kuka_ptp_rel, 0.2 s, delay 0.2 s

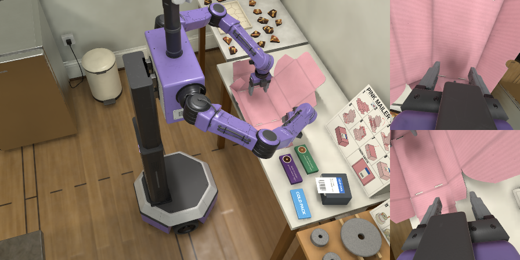R joints 79 49 80 82 -52 -59 -42, 571 -181 89, 9 50 -86, 98 -19 0, 70. L joints 79 23 80 89 -72 -91 5, 487 45 76, -2 1 -100, -100 0 2, 71. Torso joints 834. Base. Camera -202 -1156 1626, 16 56 -82, 96 -29 -1

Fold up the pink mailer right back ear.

R: PTP_REL {A1 -1.52, A2 -3.04, A3 -0.30, A4 -3.41, A5 -0.04, A6 1.52, A7 -1.66}
L: PTP_REL {A1 -1.13, A2 -0.71, A3 -0.46, A4 -1.40, A5 -1.22, A6 1.30, A7 -0.76}
